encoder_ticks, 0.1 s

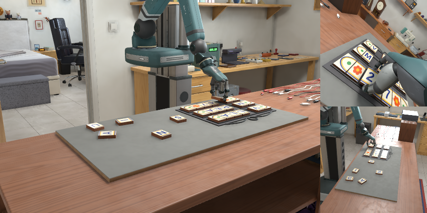R joints -93 38 123 -18 5, 18 502 50, -6 0 -100, 3 100 0, 35, tips 16 11 125, 15 78 125, 7 45 63. Torso joints 690. Base. Camera 1032 1435 384, -57 -77 -27, -80 60 -1
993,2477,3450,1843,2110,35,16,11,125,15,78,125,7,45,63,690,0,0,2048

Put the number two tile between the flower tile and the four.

993,2497,3443,1830,2105,20,16,20,124,15,70,125,7,45,63,690,0,0,2048
